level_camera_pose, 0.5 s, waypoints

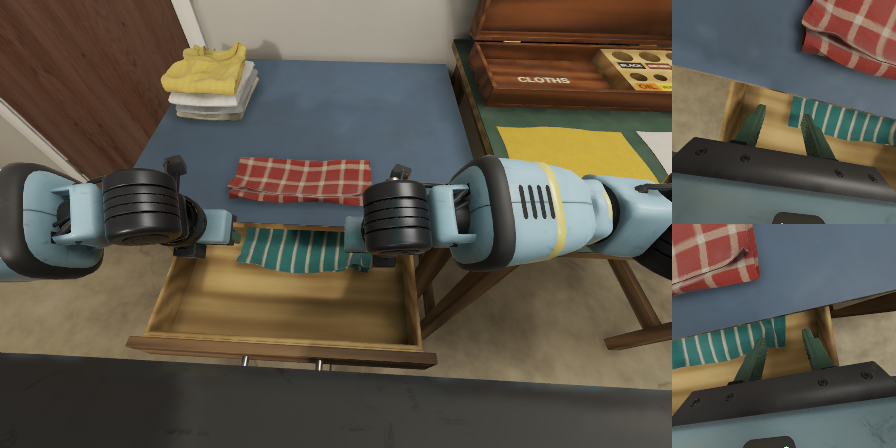R 72 451 245, 3 93 36, 100 -2 -5, 49. L -213 449 261, 0 93 37, 100 1 -3, 50. Base. Head 3 57. Camera 1229, 0 84 54, 100 0 0
R518613311503593536600498495049 L447612315500593537600501497050 B500500500 E500500

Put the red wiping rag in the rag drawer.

R516605311503594533600498495049 L448604315500594533600501497050
